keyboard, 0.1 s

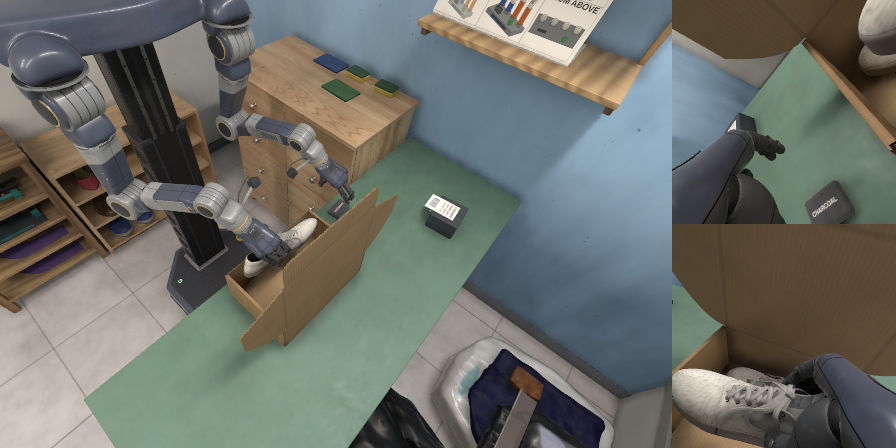R -94 816 533, 28 91 32, 75 1 -67, 33, tips 15 23 124, 21 74 125, 4 68 126, -12 70 121, -27 88 110. L 69 868 799, 15 96 23, -84 0 54, 96, tips 15 12 123, 23 -106 124, 6 -106 125, -10 -40 66, -21 -39 60. Base. Camera 1769, 7 79 60, 100 -8 0

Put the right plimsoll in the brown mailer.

R> f15 x15
